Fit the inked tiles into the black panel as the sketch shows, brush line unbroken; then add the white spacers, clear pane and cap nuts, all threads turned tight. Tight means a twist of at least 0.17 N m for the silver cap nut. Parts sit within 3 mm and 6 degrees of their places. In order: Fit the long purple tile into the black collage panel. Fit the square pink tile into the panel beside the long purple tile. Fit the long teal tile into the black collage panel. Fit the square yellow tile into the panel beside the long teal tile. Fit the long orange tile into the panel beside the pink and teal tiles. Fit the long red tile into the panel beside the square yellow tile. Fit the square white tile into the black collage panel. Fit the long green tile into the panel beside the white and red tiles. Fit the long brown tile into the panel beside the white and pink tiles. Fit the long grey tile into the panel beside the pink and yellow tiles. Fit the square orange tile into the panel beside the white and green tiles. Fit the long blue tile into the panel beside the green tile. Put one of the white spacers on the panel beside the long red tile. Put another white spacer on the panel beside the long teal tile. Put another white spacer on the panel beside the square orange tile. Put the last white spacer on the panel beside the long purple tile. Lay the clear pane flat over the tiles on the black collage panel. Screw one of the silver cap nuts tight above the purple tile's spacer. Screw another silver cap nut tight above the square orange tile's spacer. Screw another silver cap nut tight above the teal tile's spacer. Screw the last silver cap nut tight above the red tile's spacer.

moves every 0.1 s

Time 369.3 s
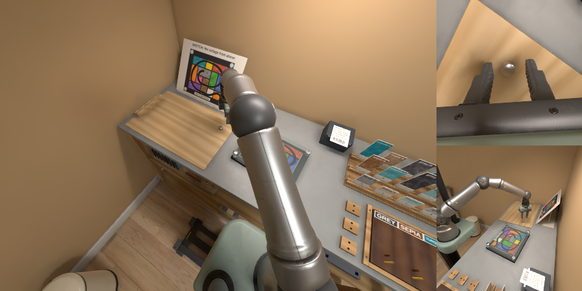C556 R510652394501600500522500402039e518561309

R473513501500466501500
R485516501500480501500
R494514500500491500500
R498507499
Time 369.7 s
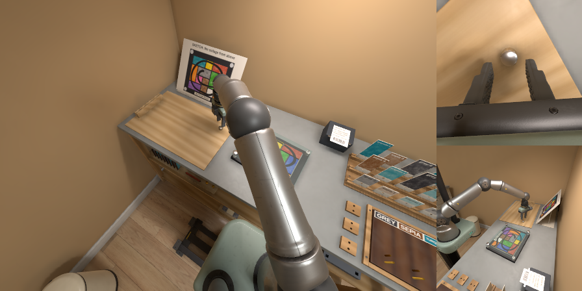C556 R504658394500600500548500412039e516565311

hold
hold
hold
R499510500
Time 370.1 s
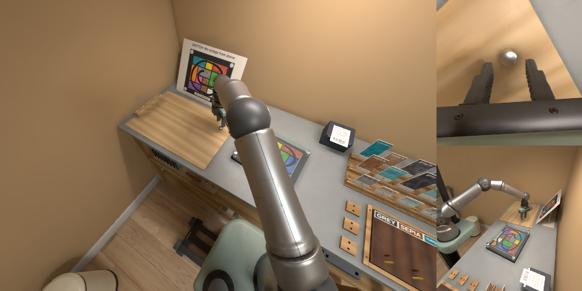C556 R504658394500600500548500412039e516565311

R499520501
R499522501
R500517500
R500512499
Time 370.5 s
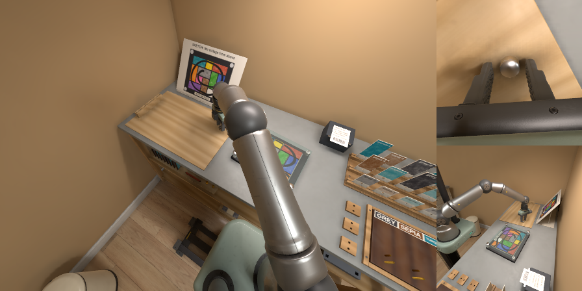C556 R503667394500600500547500412039e515569313

R500507500
R500503500
hold
hold
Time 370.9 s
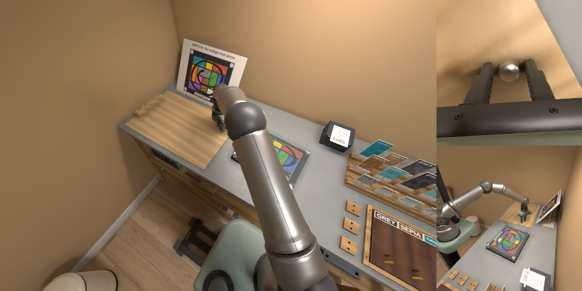C556 R504668394500600500547500412039e515570313

R500499500500500500461
hold
hold
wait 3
R500491500
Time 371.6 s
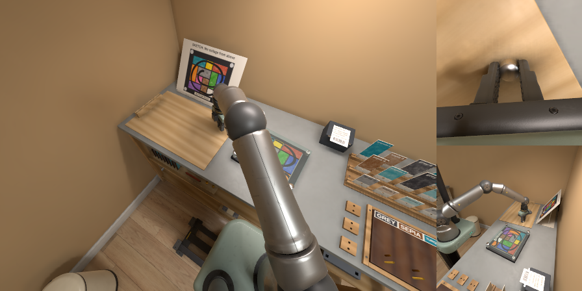C556 R504668394500600500547500412023e515570313

R501480500500498500500
R507469497500491500500
R516465493500482500500
R530474487500468500500
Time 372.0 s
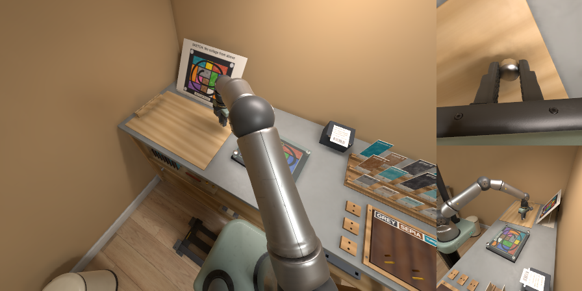C556 R507656392500600500560500420023e519562310

R542488483499456500500
R548496481499449500500
R550499479500447500500
R550500478500446500500
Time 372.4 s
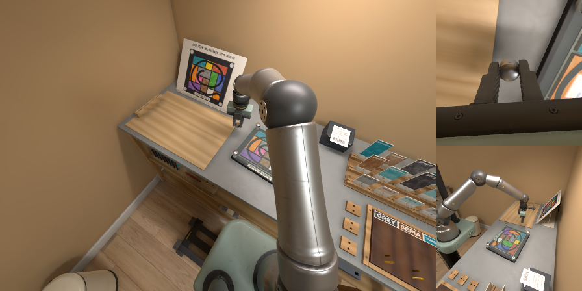C556 R527653384500600501598500481023e534550305

R551500479499446500500
R551500480499447500500
R550500479500447500500
R550500479500446500500
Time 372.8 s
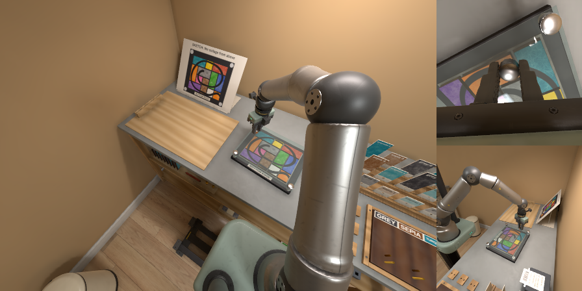C556 R549653375500600500581500559023e553544300

R551500479500446500500e536491485
R551500479500447500500
R550500479500447499500
R550500479500447500500
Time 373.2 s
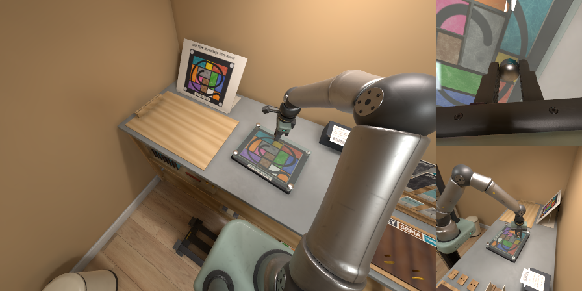C556 R572653365500600500511500599023e569541292

R550500479500446500500
R551500479500446500500
R550500480500447500500
R546500481500451500500
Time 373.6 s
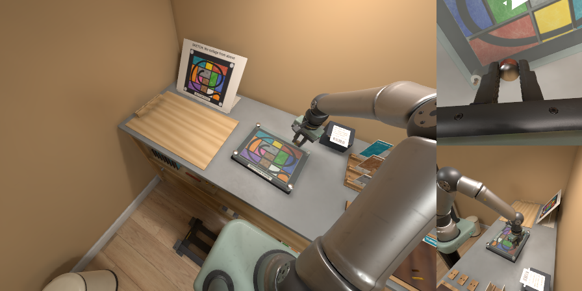C556 R594653356500600500435500576023e586541283

R539501483500457500500
R525505489500470500500
R513508495500484500500
R505506499
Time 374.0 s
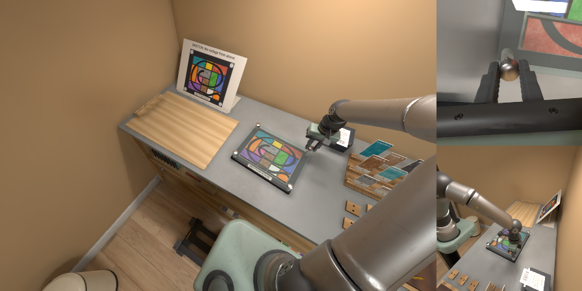C556 R606655351500600500408500538023e596544278

R501502500500498500500
hold
hold
R500505500
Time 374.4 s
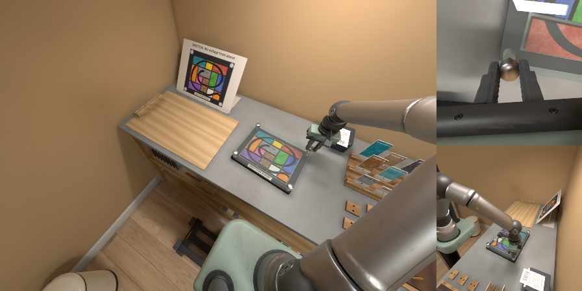C556 R607655351500600500407500536023e596544278

R500509500
R500509500
R500507500
hold
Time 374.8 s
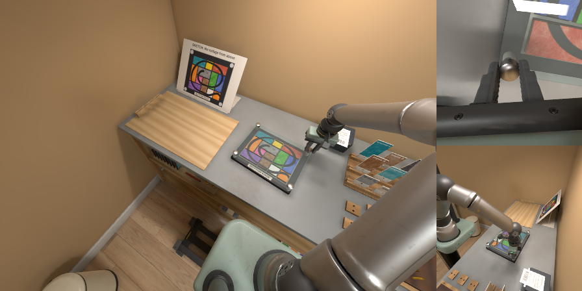C556 R607659351500600500407500536023e597546279

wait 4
R499500501
hold
hold
R499501501500525500500
R499501501500550500500
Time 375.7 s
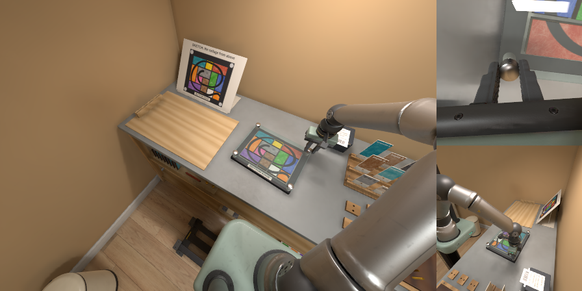C556 R607659351500600500414500550023e596545280

R499501501500558500500
R499501501500558500500
R499501501500559500500
R499501501500559500500
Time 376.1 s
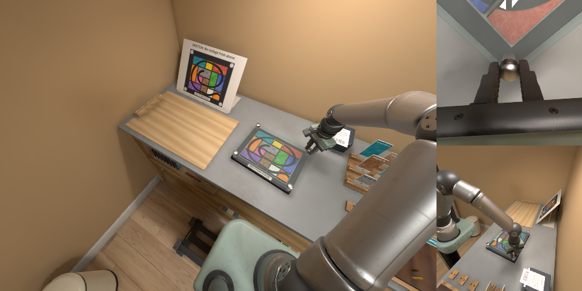C556 R607659351500600500485500599023e588543284

R499501501500559500500
R499501501500559500500e478497511
R499501501500559500500
R499501501500559500500
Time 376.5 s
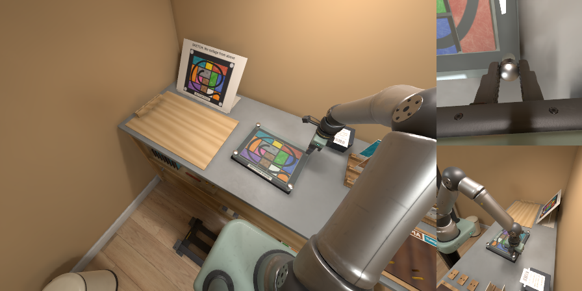C556 R607659351500600500568500573023e579541288

R499501501500559500500
R499501501500559500500
R499501501500558500500
R499501500500559500500
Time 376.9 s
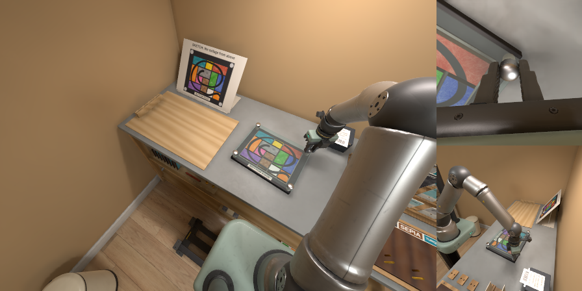C556 R607659351500600500600500492023e572541292

R499501500500559500500
R499501500500558500500
R499501500500559500500
R499501500500559500500
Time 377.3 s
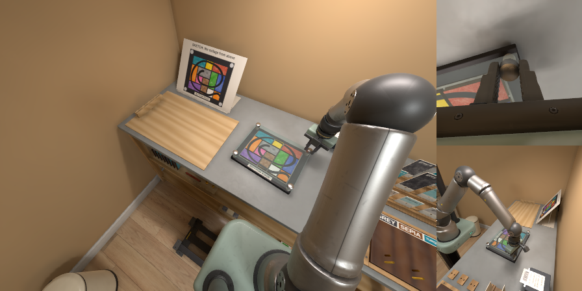C556 R607659351500600500556500417023e564542296

R499501501500559500500
R499501501500559500500e479508512
R499501501500558500500
R499501501500558500500
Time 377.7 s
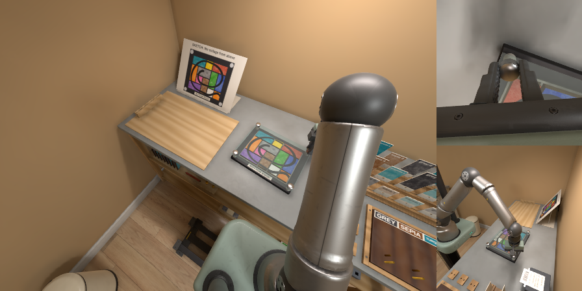C556 R607659351500600500470500405023e556545301

R499501501500559500500
R499501501500559500500
R499501501500558500500
R499501501500558500500
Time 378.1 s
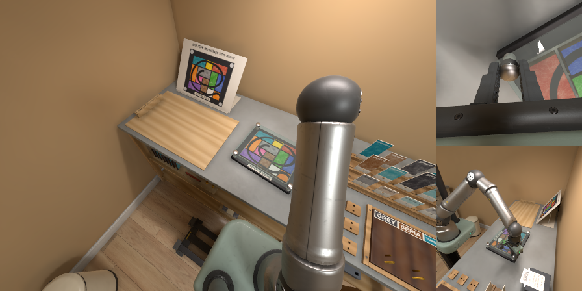C556 R607659351500600500406500465023e548549305

R499501501500559500500
R499501501500555500500e482514511
R499501501500534500500
hold
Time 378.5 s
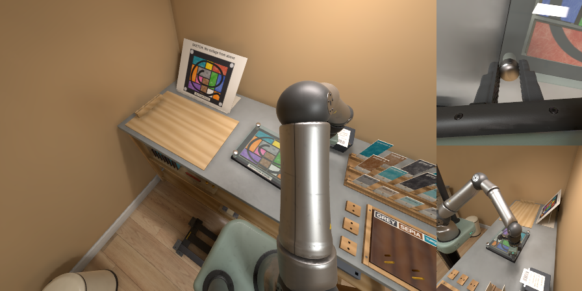C556 R607659351500600500407500537023e542554309

hold
hold
R499501501500475500510
R499501501500450500508
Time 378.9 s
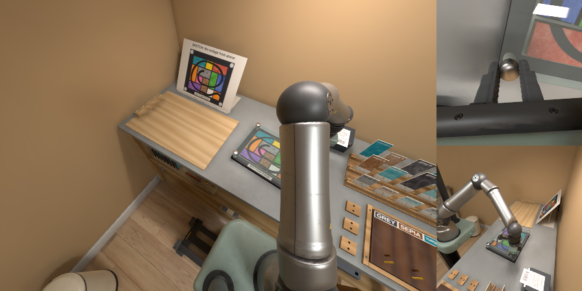C556 R607660351500600500403500524028e543553308

R500501501500441500500
R501499500500441500500
R500499500500442501500
R500500500500442501500
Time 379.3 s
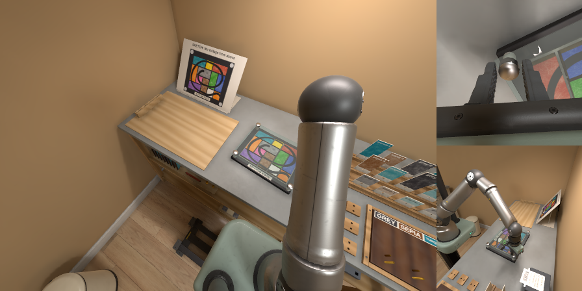C556 R607660351500600499421500439031e551548304

R501500500501442500500e516492490
R500499500501442500500
R499499500500442500500
R500500500500441500500
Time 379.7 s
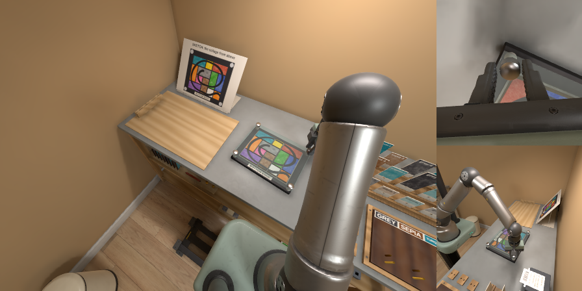C556 R607659351500600500498500400031e558544299

R500500500500441500500
R500500499500442500500
R500499500500442500500
R500500500500442500500
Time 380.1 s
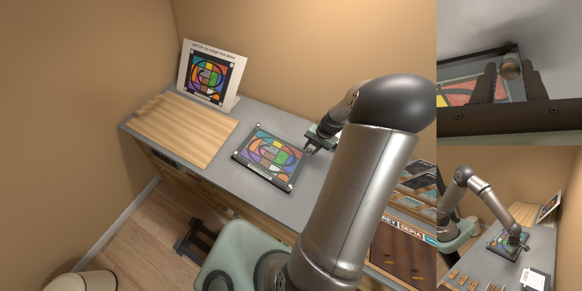C556 R607659351500600500578500437031e567542295

R500500500500442500500
R500500500500442500500
R500499500500442500500
R500499500500442500500
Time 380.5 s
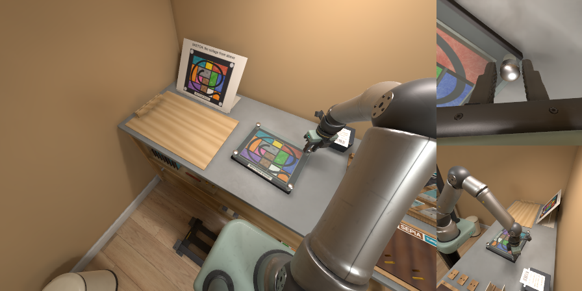C556 R607659351500600500598500521031e575541290

R500500500500442500500e514500494
R500501500500442500500
R500500500500442500500
R501500499500442500500
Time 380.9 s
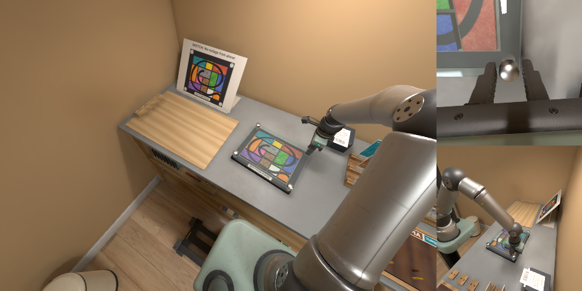C556 R607659351500600500544500590031e582542287

R500500500500442500500
R500500500500450500469
R500500500500492500500
R500500501500536500500
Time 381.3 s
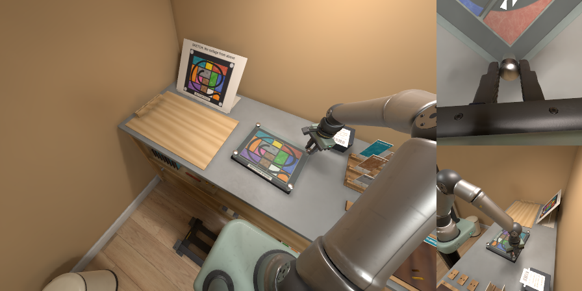C556 R607659351500600500489500599024e587543285

R500500500500555500500
R500500500500559500500
R500500500500559500500
R500500500500558500500
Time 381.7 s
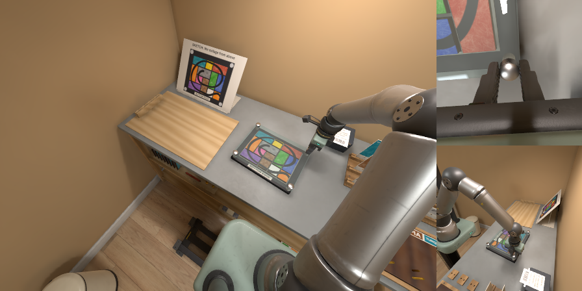C556 R607659351500600500569500572024e580541288

R500500500500558500500
R500500500500558500500
R499500500500558499500
R499500500500559500500e478502511
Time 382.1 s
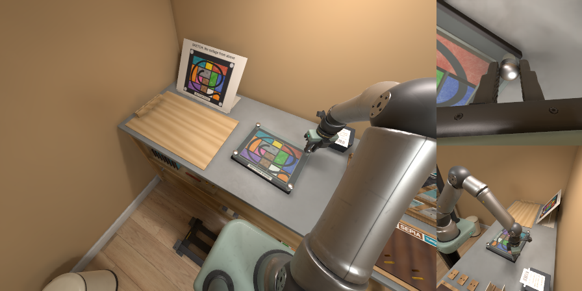C556 R607659351500600500600500492024e572541292

R499500500500559500500
R499500500499558500500
R499500500499558500500
R499500500500558500500
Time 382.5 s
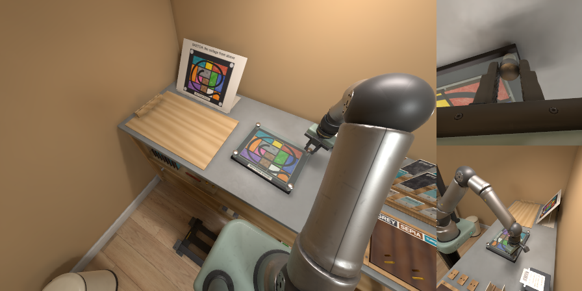C556 R607659351500600500555500416024e563543296

R499500500500558500500
R499500500500558500500
R498500500500558500500
R498500500500558500500
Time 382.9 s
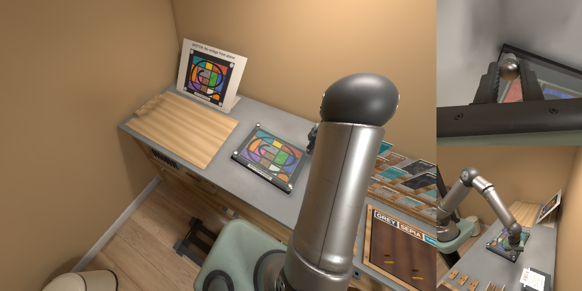C556 R607659351500600500469500405024e556545300

R499500500500558500500
R499501501500558500500
R499501501500559500500
R499501501500558500500e480513512
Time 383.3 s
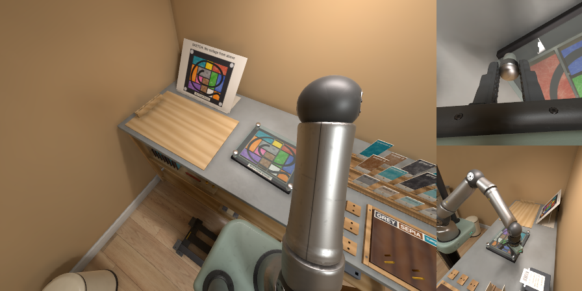C556 R607659351500600500406500465024e548549305

R499501501500558500500
R499501501500554500500
R499500501500534500500
hold
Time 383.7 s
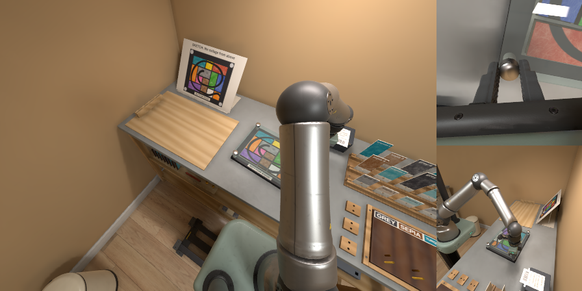C556 R607659351500600500407500537024e541554309

hold
hold
R499500501500475500510
R499501501500450500507
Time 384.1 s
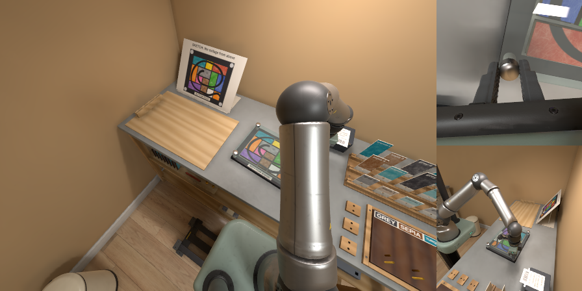C556 R607659351500600500403500525032e543553308

R500500500500441500500
R501500499500441500500
R501500500500441500500e517490491
R500500500500441501500
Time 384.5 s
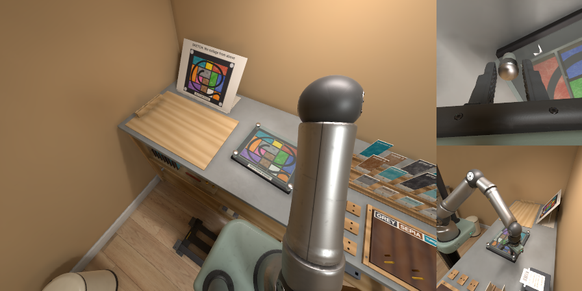C556 R607660351500600500421500439031e550548304

R500500500500442501500
R500500500500442500500
R500500500500442500500
R500500500500442500500
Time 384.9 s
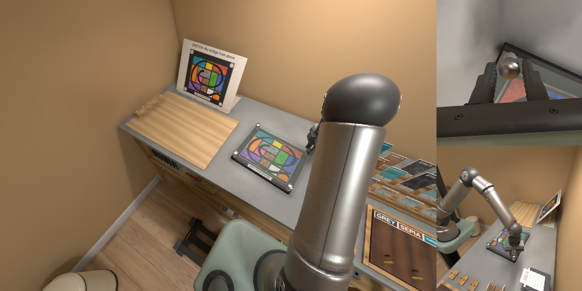C556 R607660351500600500499500400031e559544299

R500500500500442500500
R500500500500441500500
R500499500500442500500
R500500500500442500500e515498492
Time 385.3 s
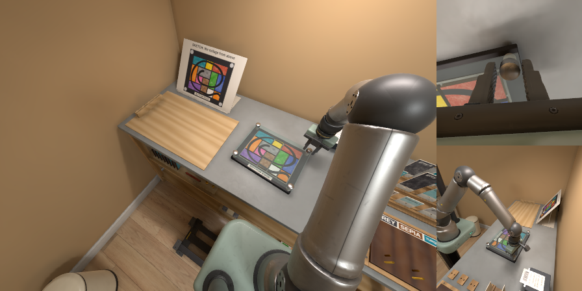C556 R607660351500600500577500437031e567542295

R500500500500442500500
R500500500500442500500
R500500499500442500500
R500500500500442500500
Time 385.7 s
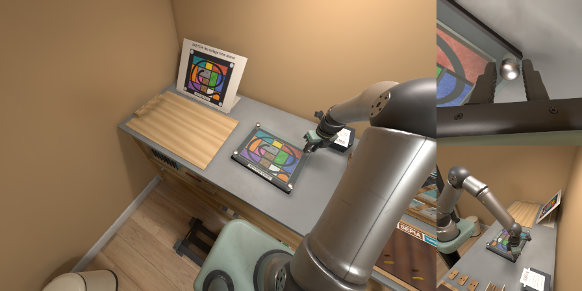C556 R607659351500600500598500521031e574541291

R500500500500442500500
R500500500499442500500
R500500500499442500500
R500500500500442500500
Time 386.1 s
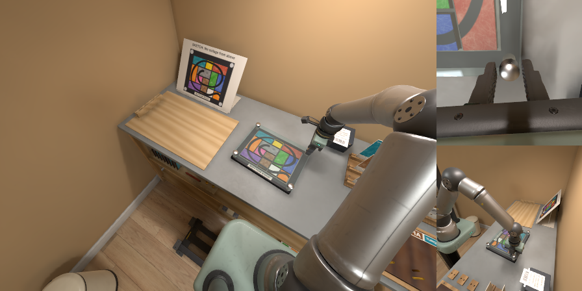C556 R607659351500600499544500590031e582542287

R500500500501442500500
R500500500500450500469e513502494
R500500500500491500500
R499500500500536501500
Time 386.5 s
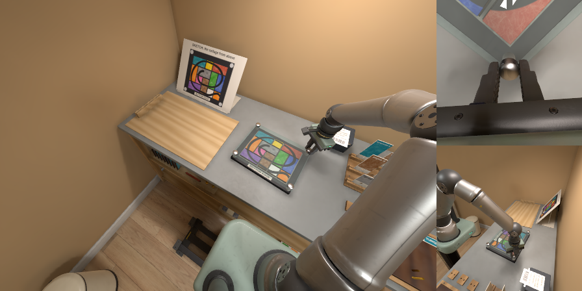C556 R607660351500600500489500599023e587542285

R499501500500555500500
R499501500500559500500
R499501500500559500500
R499501500500559500500
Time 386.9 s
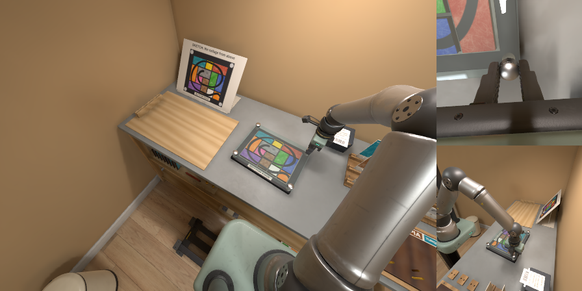C556 R607660351500600500569500573023e579541288

R499501500500559500500
R499501500500559500500
R499501500500558500500
R499501500500558500500e480502510
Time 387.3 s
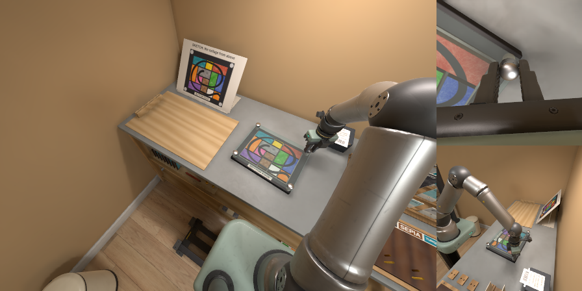C556 R607660351500600500600500492023e572541292

R499501500500559500500
R499501500500559500500
R499501500500559500500
R499501500500559500500
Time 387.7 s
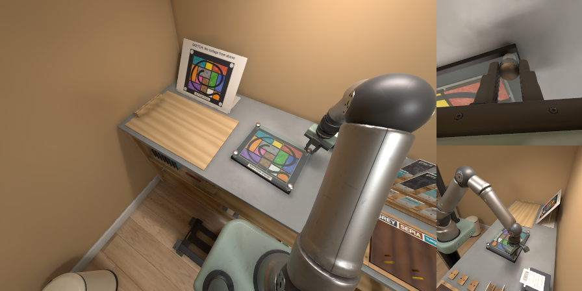C556 R607659351500600500555500416023e564543296

R499501500500558500500
R499501500500558500500
R499501500500559500500e479508511
R499501500500559500500
